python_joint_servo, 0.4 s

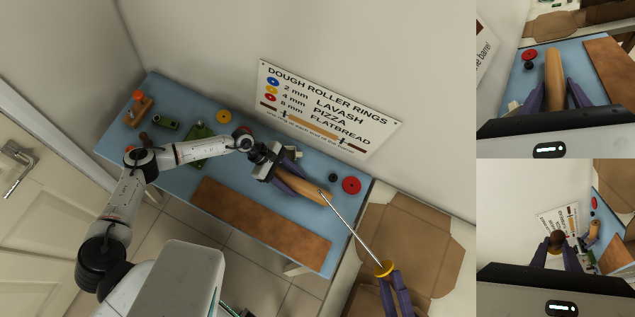R joints -17 32 26 109 -55 59 -142, 450 -289 206, 67 74 9, -27 35 -90, 33. L joints 53 33 -67 72 -73 49 -67, 564 38 19, 16 -78 -61, -98 -17 -4, 60. Torso joints 361. Base. Camera 189 -10 1130, 28 22 -94, 62 -78 0
right.servo_j([-0.305, 0.557, 0.462, 1.903, -0.961, 1.024, -2.483])
right.gripper.move(0.033)
left.servo_j([0.930, 0.574, -1.173, 1.261, -1.275, 0.850, -1.166])
left.gripper.move(0.060)
torso.move(0.361)
base.move(0.000, 0.000, 0.000)

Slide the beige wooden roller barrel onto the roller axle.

right.servo_j([-0.304, 0.556, 0.462, 1.903, -0.959, 1.024, -2.484])
right.gripper.move(0.000)
left.servo_j([0.930, 0.574, -1.173, 1.261, -1.276, 0.849, -1.164])
left.gripper.move(0.037)
